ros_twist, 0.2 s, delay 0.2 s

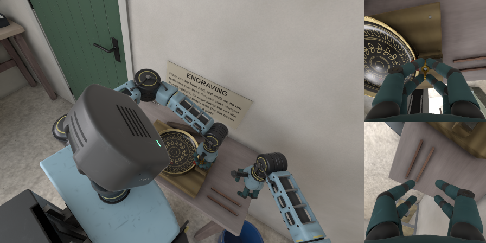R 435 -239 141, 0 1 -100, 76 66 1, 37, tips 18 -27 131, 19 27 131, -19 26 131, -19 -26 131. L 414 -48 106, -1 1 -100, 6 -100 -1, 0, tips 18 8 131, 19 -8 131, -19 -8 131, -19 8 131. Base. Camera 20 -158 855, 52 34 -79, 68 -72 13

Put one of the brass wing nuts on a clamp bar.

right_twist: {linear: {x: 0.000, y: 0.000, z: 0.000}, angular: {x: 0.00, y: 0.00, z: 0.00}}
right_gripper: {position: 0.037}
right_thumb: {thumb_x: 0.000, thumb_y: 0.000, thumb_z: 0.000}
right_index: {index_x: 0.000, index_y: 0.000, index_z: 0.000}
right_middle: {middle_x: 0.000, middle_y: 0.000, middle_z: 0.000}
right_ring: {ring_x: 0.000, ring_y: 0.000, ring_z: 0.000}
left_twist: {linear: {x: 0.000, y: 0.000, z: 0.000}, angular: {x: 0.00, y: 0.00, z: 0.00}}
left_gripper: {position: 0.009}
left_thumb: {thumb_x: 0.000, thumb_y: 0.000, thumb_z: 0.000}
left_index: {index_x: 0.000, index_y: -0.007, index_z: 0.000}
left_middle: {middle_x: 0.000, middle_y: 0.000, middle_z: 0.000}
left_ring: {ring_x: 0.000, ring_y: 0.005, ring_z: 0.000}
cmd_vel: {linear: {x: 0.000, y: 0.000}, angular: {z: 0.00}}
